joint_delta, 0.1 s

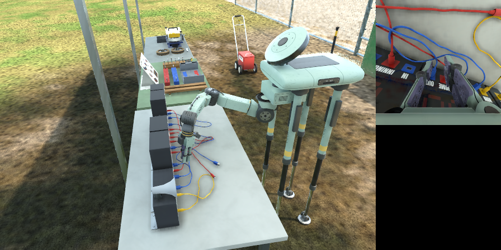R joints 19 108 -85 84 99 -88 42, 780 251 912, 19 8 -98, -41 91 -1, 26. Torso joints 572. Base. Camera 831 1346 1808, -7 -85 -53, -99 12 -7

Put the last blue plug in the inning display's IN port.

R527489524540520501363500
